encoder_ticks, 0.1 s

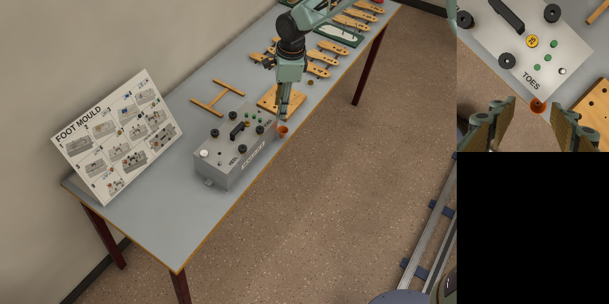R joints 13 48 92 1 41 -50, 859 -192 192, 1 1 -100, 58 -81 -1, 59. Torso joints 204. Base. Camera 431 728 1187, 36 -50 -79, -81 -59 1
2200,2589,3092,2063,2510,1479,59,204,0,0,2048

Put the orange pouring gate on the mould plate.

2216,2620,3105,2050,2468,1473,59,204,0,0,2048
